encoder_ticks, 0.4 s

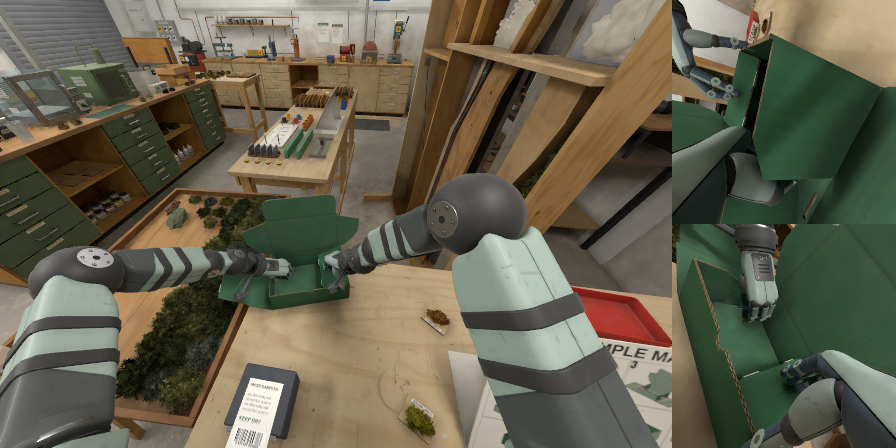R joints 126 -11 17 99 -4 9 -18, 526 7 82, -1 2 -100, 82 57 0, 77, tips 13 -8 104, 18 81 107, 3 81 105, -11 78 102. L joints 102 36 32 84 -7 -15 -116, 571 178 15, 36 0 -93, -14 99 -5, 0, tips 17 -39 101, 13 -48 105, 2 -40 104, -10 -40 100. Torso joints 805. Base. Head 0 43. Camera 132 0 665, 73 0 -68, 0 -100 0
3479,1927,2246,3175,2000,2148,1848,77,13,-8,104,18,81,107,3,81,105,-11,78,102,3208,2452,2410,3007,1974,1872,731,0,17,-39,101,13,-48,105,2,-40,104,-10,-40,100,805,0,0,2048,2048,2536

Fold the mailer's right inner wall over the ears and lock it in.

3441,1891,2323,3062,2198,1965,1852,74,13,-5,105,17,84,106,3,80,105,-11,78,102,3180,2443,2405,2989,1976,1864,729,0,16,-57,92,17,-30,98,4,-34,100,-10,-39,100,804,0,0,2048,2049,2536
